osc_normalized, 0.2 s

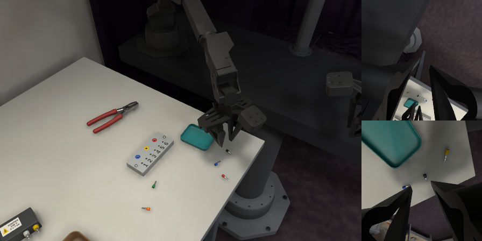R 377 -6 852, 7 19 -98, -94 33 0, 34. L 247 245 939, -5 -14 -99, 94 33 -9, 27. Camera 846 181 1433, -57 -41 -71, -58 82 -1

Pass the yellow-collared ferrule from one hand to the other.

[0.180, -0.078, 0.044, 0.012, -0.051, -0.176, -0.29, 0.000, 0.000, 0.000, 0.000, 0.000, 0.000, 0.18]
